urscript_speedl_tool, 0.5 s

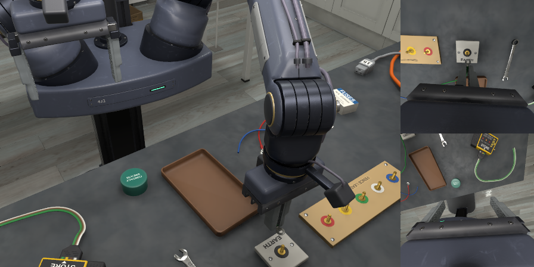R -181 309 477, 0 100 0, -92 0 -40, 110. L 124 501 374, 0 100 0, -86 0 -51, 5. Camera 567, 1 65 76, 100 -1 0

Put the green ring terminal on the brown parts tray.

speedl(in_tool([-0.001, 0.000, 0.000, 0.00, 0.00, 0.00]), a=5) # right
rq_move(0) # right
speedl(in_tool([-0.164, 0.049, -0.024, 0.00, 0.01, 0.64]), a=5) # left
rq_move(255) # left
